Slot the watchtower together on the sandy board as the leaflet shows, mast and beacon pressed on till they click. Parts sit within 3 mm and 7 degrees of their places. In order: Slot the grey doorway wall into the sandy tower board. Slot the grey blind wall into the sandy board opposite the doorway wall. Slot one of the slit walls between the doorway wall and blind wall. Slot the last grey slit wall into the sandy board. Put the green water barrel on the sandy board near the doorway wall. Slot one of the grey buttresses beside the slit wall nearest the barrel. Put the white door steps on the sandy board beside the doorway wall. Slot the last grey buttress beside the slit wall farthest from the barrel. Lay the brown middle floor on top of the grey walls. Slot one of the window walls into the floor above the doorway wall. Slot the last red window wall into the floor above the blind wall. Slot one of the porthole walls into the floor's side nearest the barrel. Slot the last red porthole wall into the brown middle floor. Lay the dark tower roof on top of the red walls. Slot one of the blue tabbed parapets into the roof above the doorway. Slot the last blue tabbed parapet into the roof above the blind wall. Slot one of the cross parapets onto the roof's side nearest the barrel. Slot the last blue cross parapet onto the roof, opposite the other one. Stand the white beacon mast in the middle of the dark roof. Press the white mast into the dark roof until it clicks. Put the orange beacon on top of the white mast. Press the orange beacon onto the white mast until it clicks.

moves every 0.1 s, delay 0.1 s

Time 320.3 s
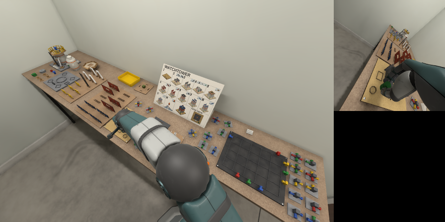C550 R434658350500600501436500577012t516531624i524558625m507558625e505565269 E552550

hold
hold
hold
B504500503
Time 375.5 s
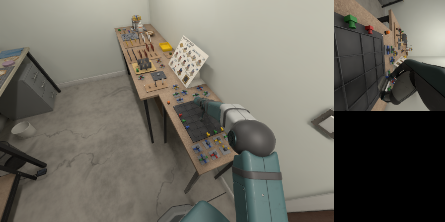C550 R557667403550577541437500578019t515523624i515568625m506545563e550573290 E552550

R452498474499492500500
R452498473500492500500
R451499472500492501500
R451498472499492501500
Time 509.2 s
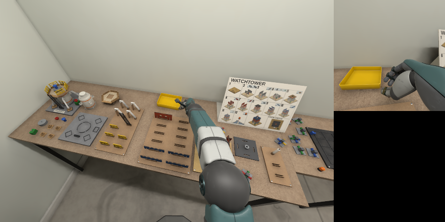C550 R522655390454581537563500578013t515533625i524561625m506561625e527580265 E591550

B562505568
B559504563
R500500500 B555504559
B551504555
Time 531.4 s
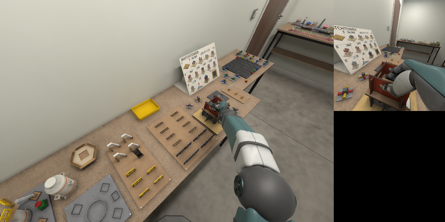C550 R571653386469581550576489564000t516541624i524553625m506552624e547578263 E591550

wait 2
R500504500
R500502500t502531484i496483491m498481488
Rt500511496i498494498m499493497
R500502500t500499500i501501500m500501500
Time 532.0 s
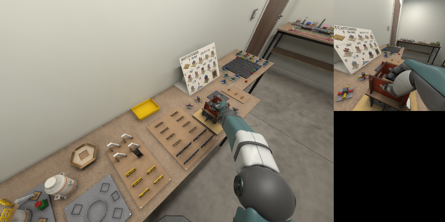C550 R570653386469581550576490564000t516541624i523554625m506552624e547577262 E591550

Rt501497500i503503500m500503500
Rt500496500i502505500m500505500
Rt500494500i501507500m500507500
Rt499494500
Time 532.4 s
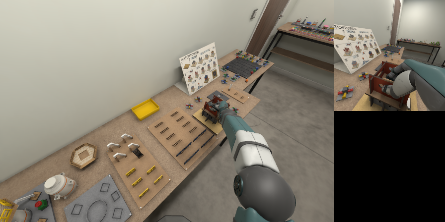C550 R570654386469581549576490565005t516537624i523558625m506557625e547578262 E591550

Rt499496500i500502500
hold
hold
R501486500i500500501m500500501
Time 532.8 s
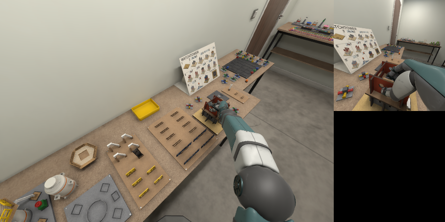C550 R570654386469581549576490565014t515532624i524561625m506561625e547578262 E591550

R503474498500500499500t500493501i500507501m500507501
R513472490496498495500t500490500i500511500m500510500
R524478482492496492500
R532489477489495490500m500505500
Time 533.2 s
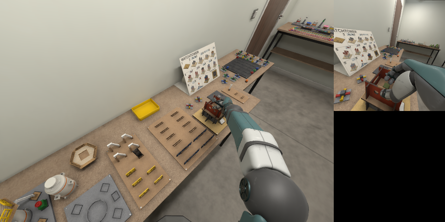C550 R576643382473586544573489567031t515524624i524570625m506570625e548571258 E591550

R535501474488494489500i500502500
R535514475488494490500
R534525476488494491500
R533530477488494492500
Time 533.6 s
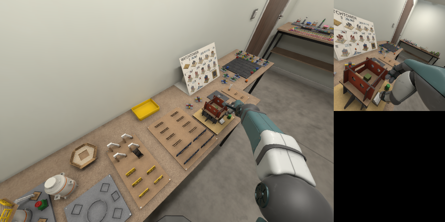C550 R591649370483595526565491575034t515522624i524572625m506572625e554571256 E591550

R532531477489493492500
R532530477490493493500
R531528479490494494500
R524522484492495496500
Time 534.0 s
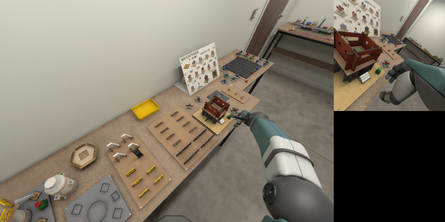C550 R603661361491599511558496582034t515522624i524572625m506572625e559575256 E591550

R516515488495496497500
R508507493497498498500
hold
hold
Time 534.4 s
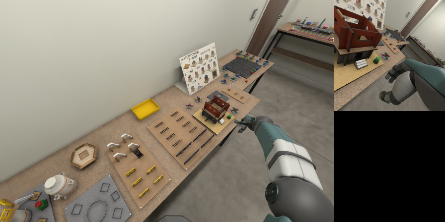C550 R609666357494600503554500584034t515522624i524572625m506572625e563579257 E591550

R501500500
hold
hold
B503500503
B509500507
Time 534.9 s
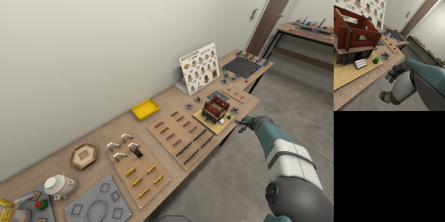C550 R610666357494600503554500584034t515522624i524572625m506572625e563579257 E591550

B516500512
B523500517
B530501522
R499500500 B535501527
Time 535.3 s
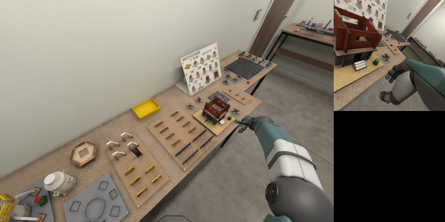C550 R610666357494600504554500584034t515522624i524572625m506572625e564579257 E591550

B541501529
B546501532
B552502538
R500500501500500500500 B556502542
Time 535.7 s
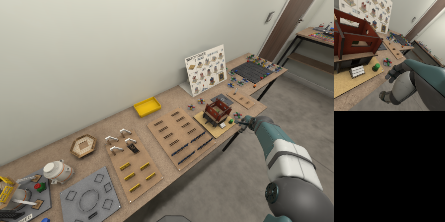C550 R609666357494600504554500584034t515522624i524572625m506572625e565579258 E591550

B560502543
B564503546
B567503550
B569503550
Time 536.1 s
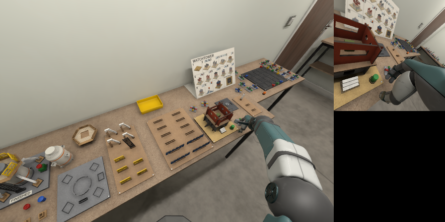C550 R609666357494600504554500584034t515522624i524572625m506572625e565579258 E591550

B570503550
B571504552
B573504554
B573504552
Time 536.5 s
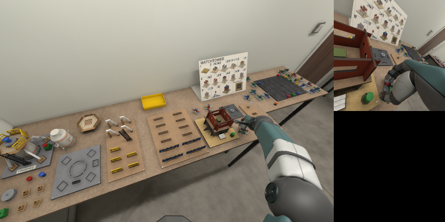C550 R609666357494600504554500584034t515522624i524572625m506572625e563579257 E591550

B572504551
B571504550
B569504549
B566503547
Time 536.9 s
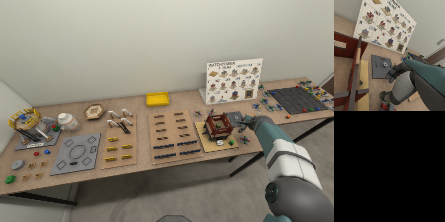C550 R609666357494600504554500584034t515522624i524572625m506572625e565579258 E591550

B563503544
B559503542
B555503540
B551502536
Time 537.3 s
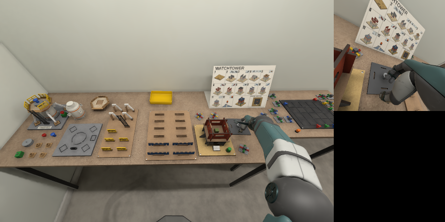C550 R609666357494600504554500584034t515522624i524572625m506572625e563579257 E591550

B546502531
B540502528
B534502524
B528501519
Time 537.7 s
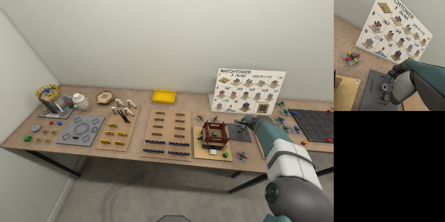C550 R609666357494600504554500584034t515522624i524572625m506572625e564579257 E591550

R500499499 B522501513
R502500498 B515501509
B508501505
R499499500
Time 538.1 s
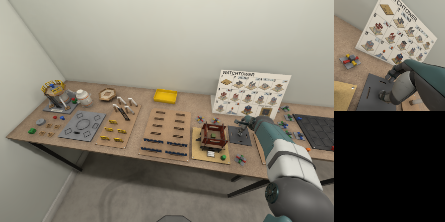C550 R609666357494600504554500584034t515522624i524572625m506572625e563579257 E591550

R499499500
hold
hold
hold
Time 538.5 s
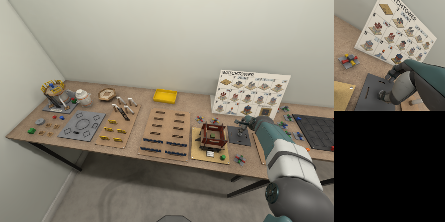C550 R610666357494600504554500584034t515522624i524572625m506572625e563579257 E591550

hold
hold
hold
hold
